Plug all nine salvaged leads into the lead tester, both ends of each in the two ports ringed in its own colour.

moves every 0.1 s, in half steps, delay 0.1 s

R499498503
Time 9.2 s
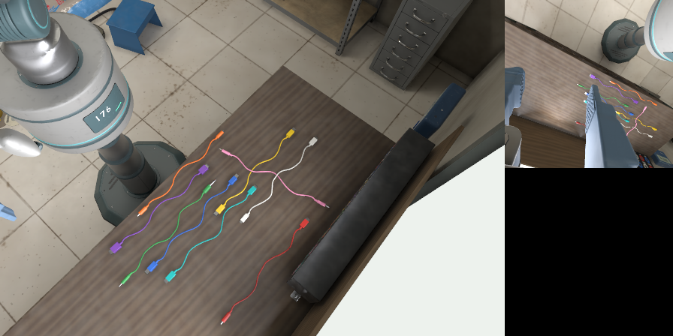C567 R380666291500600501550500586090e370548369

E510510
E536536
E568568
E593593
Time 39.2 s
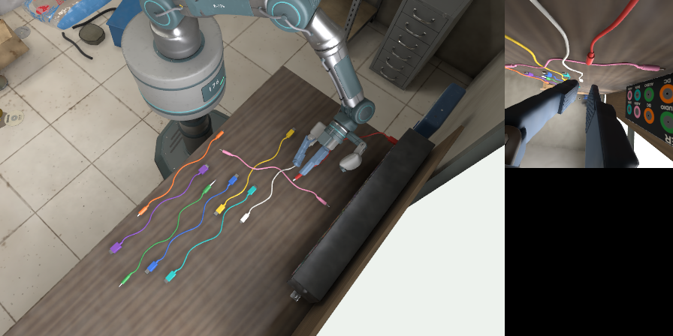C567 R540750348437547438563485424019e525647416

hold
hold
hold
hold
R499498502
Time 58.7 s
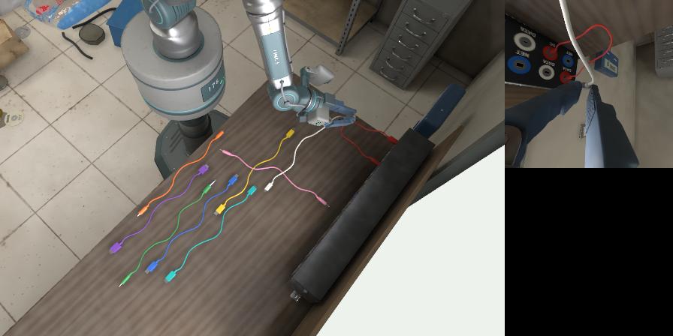C567 R580722386587549501508485599013e492607413

R545488446499564498500
R536534454500564500500
R528564463500556500500
R527566465500540500500
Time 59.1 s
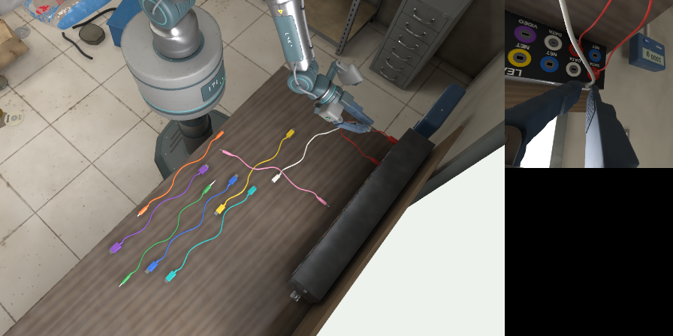C567 R590725375578549461552484584013e501609423

R529550465500524500500
R533536465500512500500
R535526466
R530516472
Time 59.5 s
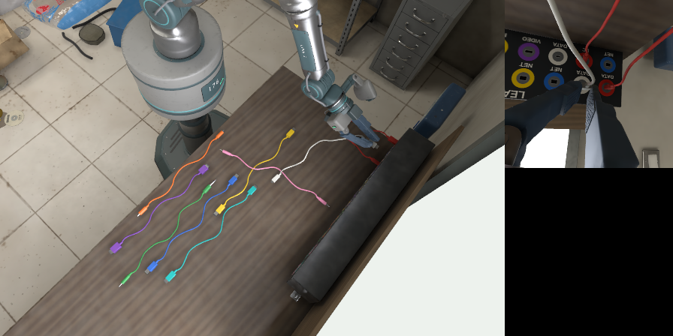C567 R598734367573549452562484577013e510619420

R521506481
R509498491
R501498498
hold
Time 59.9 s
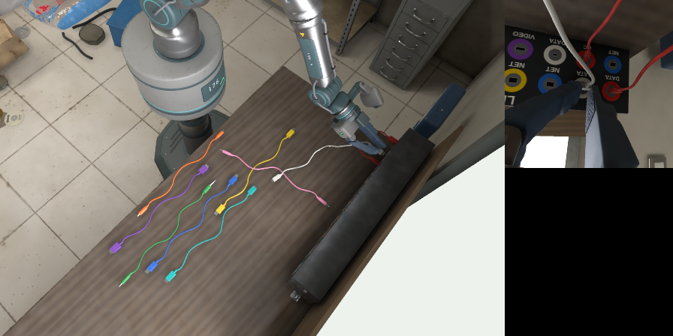C567 R601735364573549452561484577013e511621419

hold
R501498498502498504500
R502498494506496509500
R504498491
R506498492
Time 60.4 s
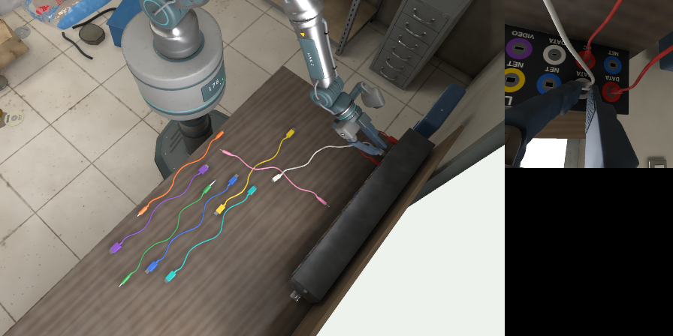C567 R602735363572553455561484578013e511621418

R508498493
R508496493
hold
R505496494
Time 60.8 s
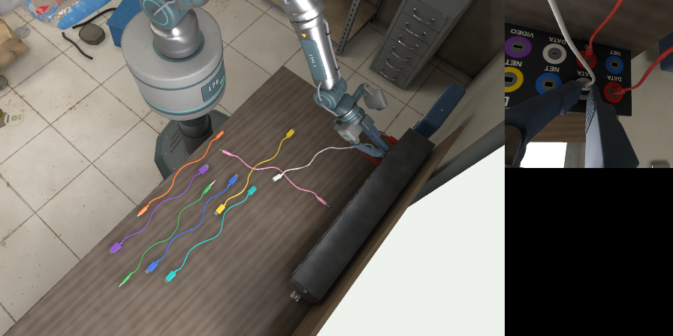C567 R603735362571554455561484578013e511621418

hold
hold
R506496492495500493500
R510494490492500488500
R513494487491500488500
